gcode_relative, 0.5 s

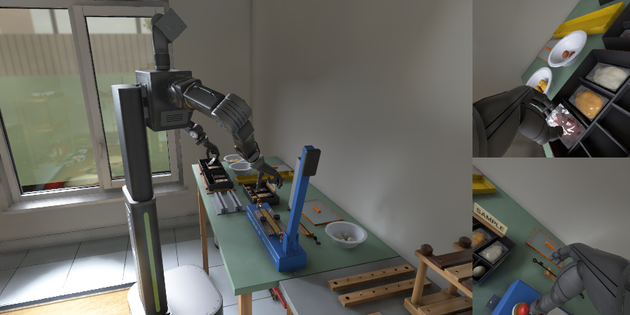R 344 -358 142, 0 0 -100, 94 -34 0, 74, tips 13 -4 105, 20 83 106, 6 83 105, -9 34 55, -18 33 50. L 406 327 55, 0 10 -100, -92 38 4, 22, tips 13 -22 105, 20 -57 105, 6 -57 106, -8 -34 55, -18 -33 50. Base. Camera -322 -1288 652, 46 83 -32, 87 -49 -2

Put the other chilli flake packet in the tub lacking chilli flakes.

T1 G91 G1 X0.0 Y0.0 Z0.0 A0.0 B0.0 C0.0 S74.4
T2 G91 G1 X-5.7 Y5.3 Z27.1 A-2.5 B0.1 C3.1 S22.2
